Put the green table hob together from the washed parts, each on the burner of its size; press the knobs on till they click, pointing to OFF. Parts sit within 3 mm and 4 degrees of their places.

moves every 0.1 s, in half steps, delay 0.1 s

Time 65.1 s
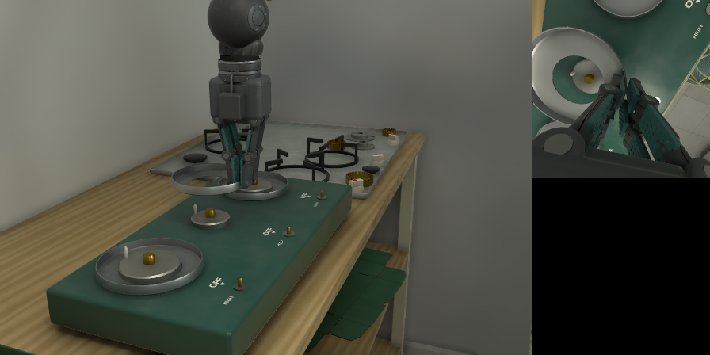C519 R488572456501600501596500472007e544421505

R502508499
hold
hold
hold
R500522500
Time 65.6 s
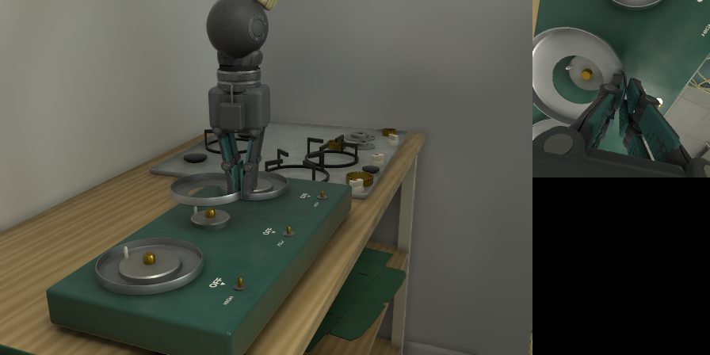C519 R488575454501600501597500477007e543424505

R500542500
R502546499
R500536500
R501526502
R500520500
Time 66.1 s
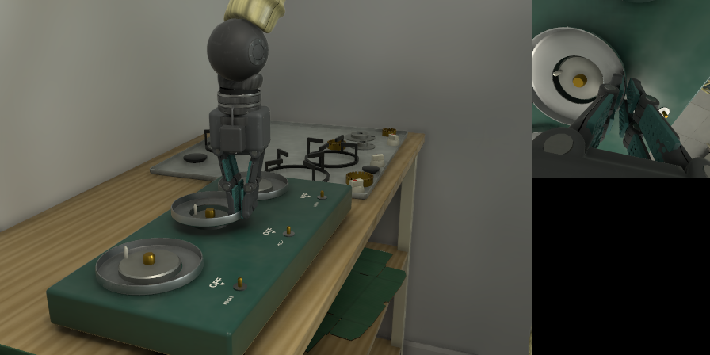C519 R488584454501600501597499477007e539429502

R499514498
R499508498
R502504499
hold
hold
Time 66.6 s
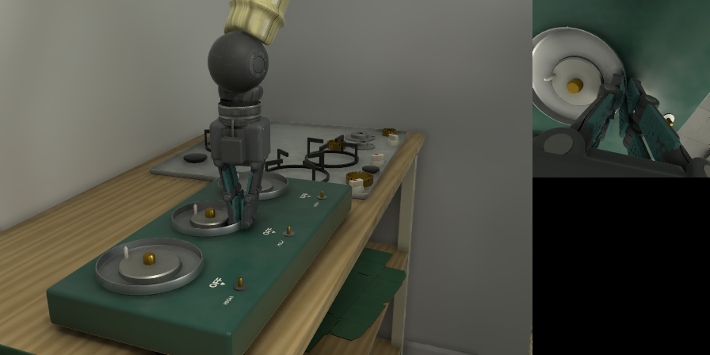C519 R488587454500600501597500477008e538431501

R500502500500500500510
hold
hold
hold
hold
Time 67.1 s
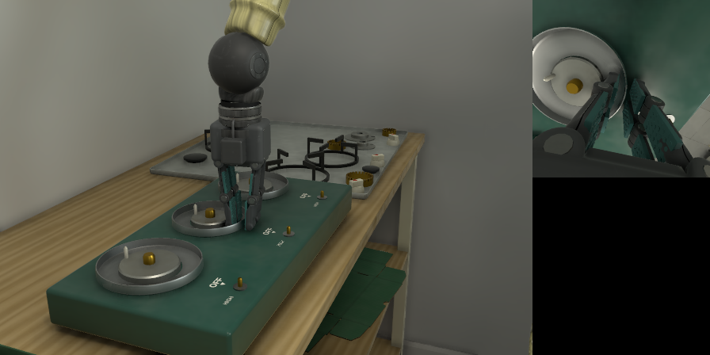C519 R488588454500600501597500477018e538431500

hold
R500488500
R501474502
R503458505
R506446513500500500540
R514444537500504500540
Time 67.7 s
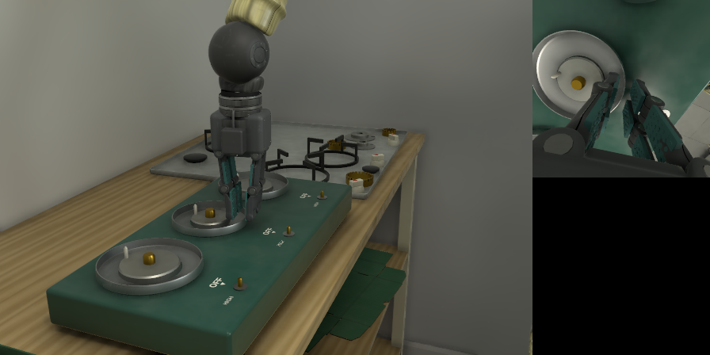C519 R488583455500600501597500477018e540428502

R524448564500508500540
R531464586500512500522
R537482597499516498500
R539496600499518498500
R537502601500520500500
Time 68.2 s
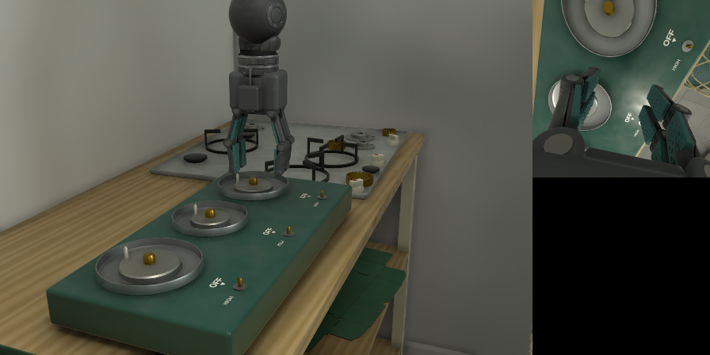C519 R495572473500600500595500468063e549415515

R539506600502520499500
R539506600502520499500
R537508601502520499500
R537508601502518499500
R537506601502518499500e522490558
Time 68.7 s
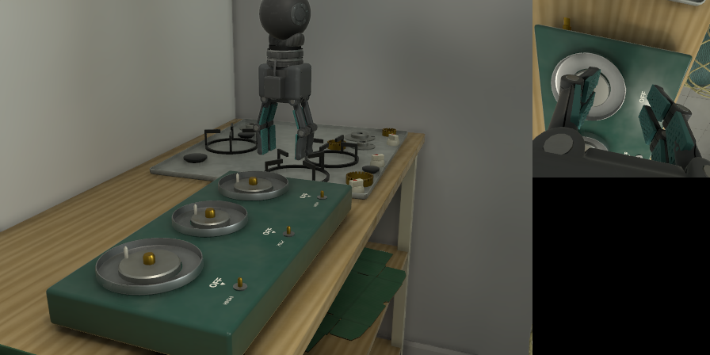C519 R506573500500600500587500451063e556410528

R537506601500520500500e523492560
R539508603500520500500e524492554
R540508601502520499500e524494551
R539506600502520499500
R537506601502518499500
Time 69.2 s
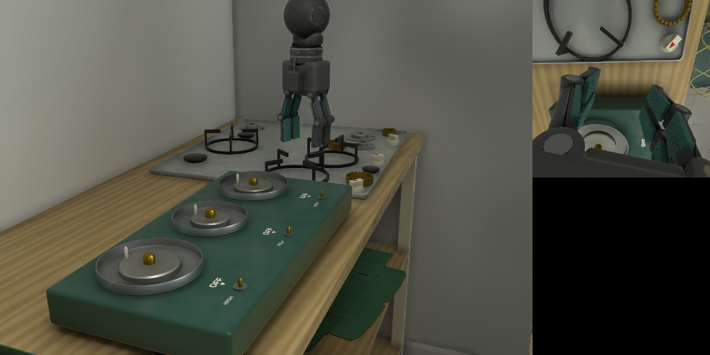C519 R517575528500600500576500435063e562407545

R537508601502518499500
R537508601503520500500
R537506601503520500500
R539506600502520499500
R539506603502520499500
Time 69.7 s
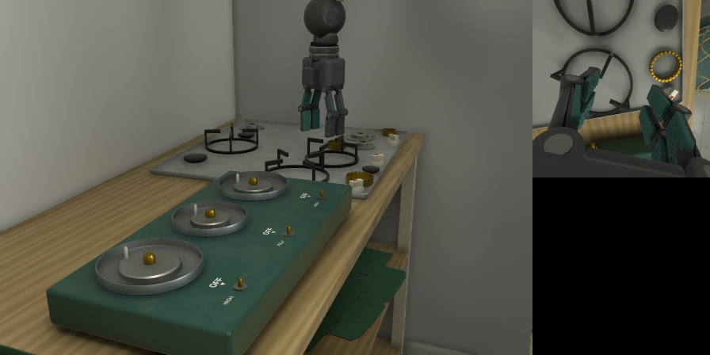C519 R527577556500600500563500423063e571407561

R539506603502518499500
R539506603500518500500
R537506601501520502500
R537506601503520500500
R537508601502520499500
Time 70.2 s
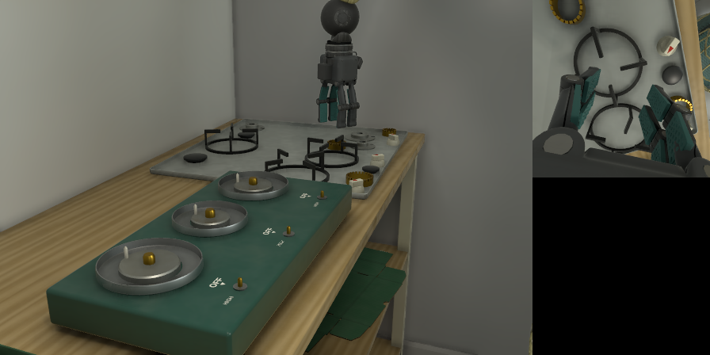C519 R538578584500600499548500412063e583410580

R537506601502520499500
R539506603502520499500
R539506603502518499500e551520555
R538506598502518499500e551520552
R536506592503520500500e543520543
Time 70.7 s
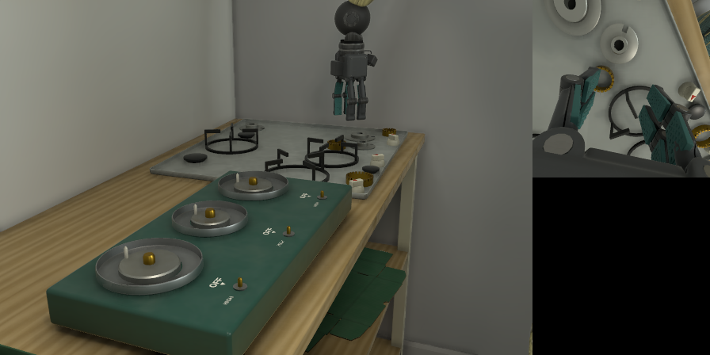C519 R549580611500600499531499405063e598415596

R531506586503520500500
R528510574502520499500
R524514564502520499500
R521518554502520499500
R517520542503518500500
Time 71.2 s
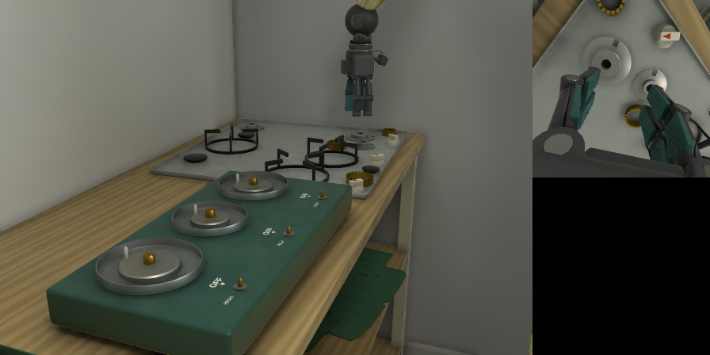C519 R558583634500600500513500401063e608421607

R511522529501516502500
R507522517500516500500
R505520507502512499500
R501512502502506499500
hold
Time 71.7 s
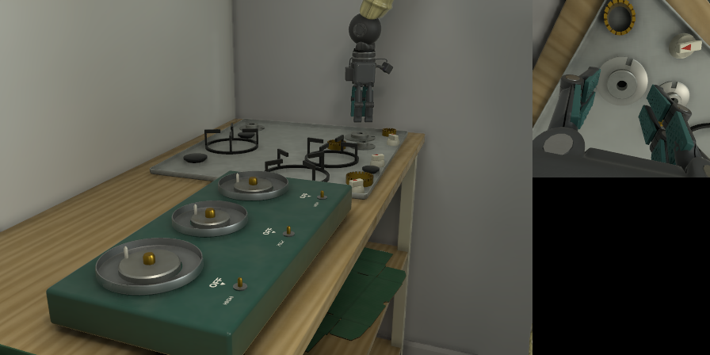C519 R561590641500600500498500400063e607426610

R500500497
hold
hold
hold
hold
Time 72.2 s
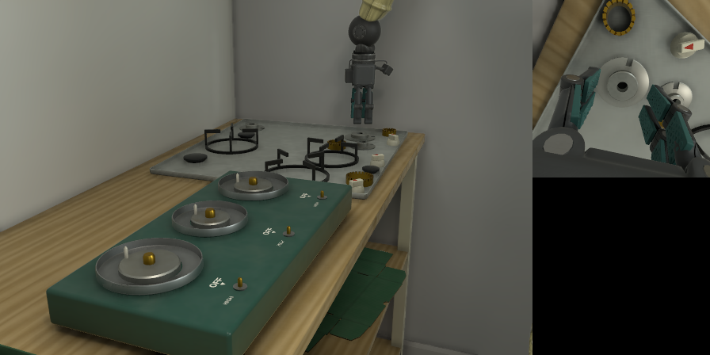C519 R561590641501600500497500400063e606426610

R500496497
hold
R499498498500502500500
hold
hold
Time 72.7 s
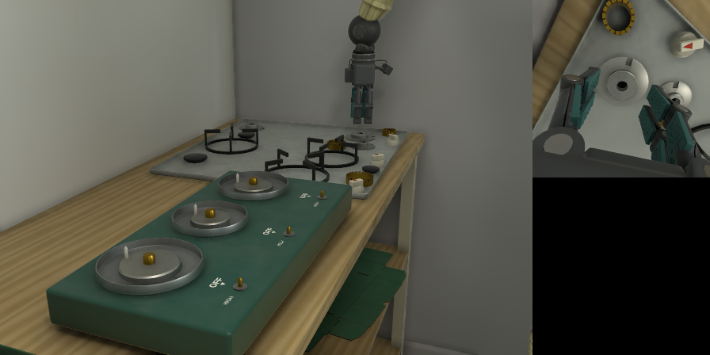C519 R561590641501600500496500400063e606426610

hold
R499518496501498502500
R498538494
R498542497
R499532498
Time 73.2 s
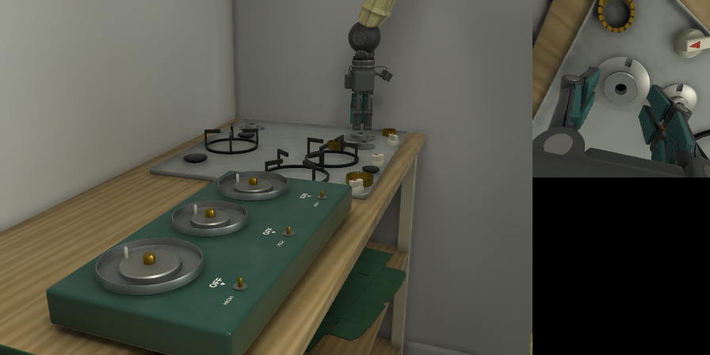C519 R560596640500600501497501400063e604429611

R502522499
R502514496500500500500
R500508497
R500504497
hold
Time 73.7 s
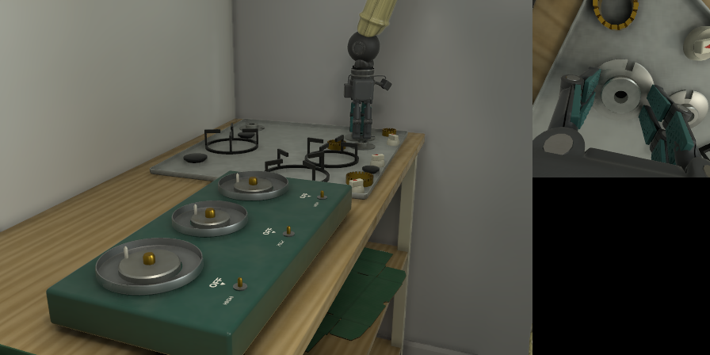C519 R560600640500600500497501400063e601434613

R500500500
R499498498500500500475
hold
hold
R502500499
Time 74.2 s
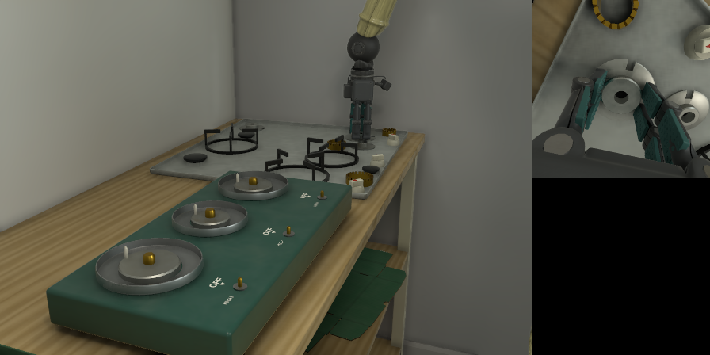C519 R560601640500600500497500400048e601434613

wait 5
R500500500
hold
hold
R502490499
R500476497
R498454494
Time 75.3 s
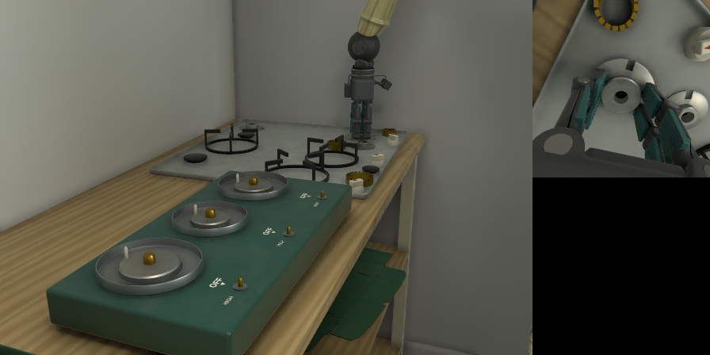C519 R560600641500600500497500400048e601434613

R496438488500498500500
R486430466500492500500
R474432443500486500500
R464446418502476499500
R459462404499470498500
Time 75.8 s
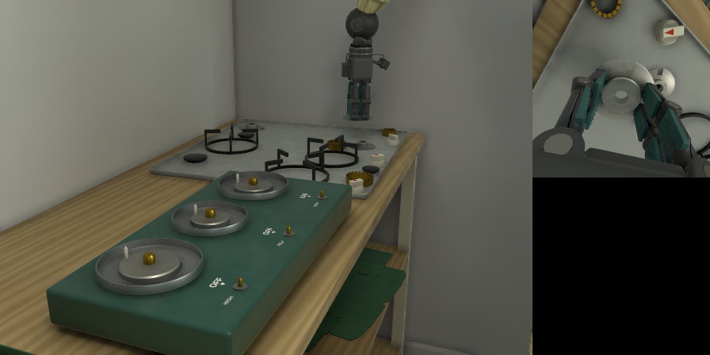C519 R557585634500600500502500400048e604421605

R454474398499466498500e473476463
R454484398498464501500
R455490399498464501500
R454492398498464501500
R454492393498464501500
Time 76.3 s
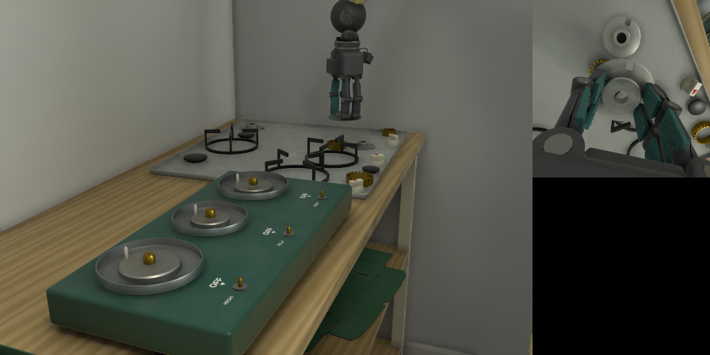C519 R544579605500600501537500407048e595413592

R455490395500464500500
R455492395500464500500
R453492396498464501500
R456492396498464501500
R454490398498464501500
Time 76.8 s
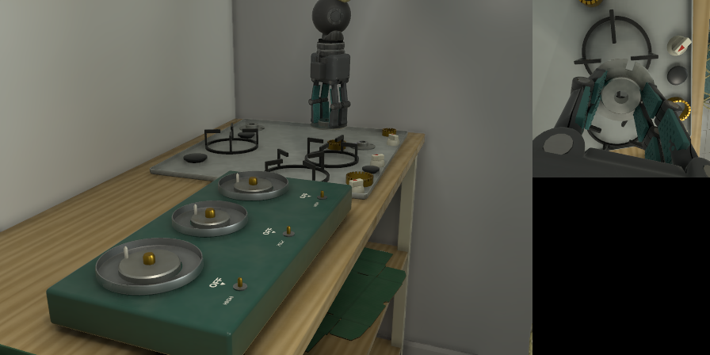C519 R531577576500600501566501425048e581410577

R453490396498466501500
R455492395497466500500
R453492396497464500500e468506466
R454492398498464501500e467508464
R455492399500464500500e468508462
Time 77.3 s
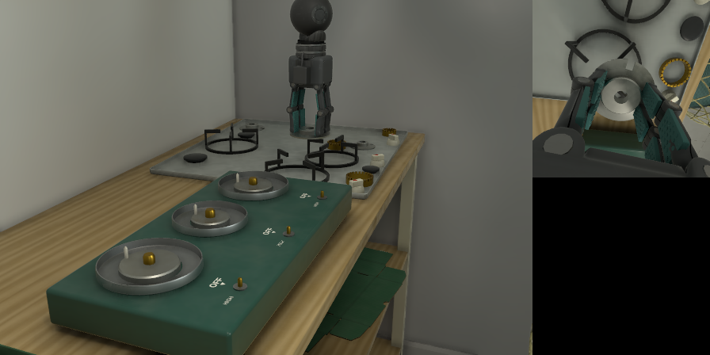C519 R520575551500600500586500448048e570410564

R453490396498464501500e468510462
R455490395498466501500e467514464
R454490398498466501500
R454492398498464501500
R454492398498464501500
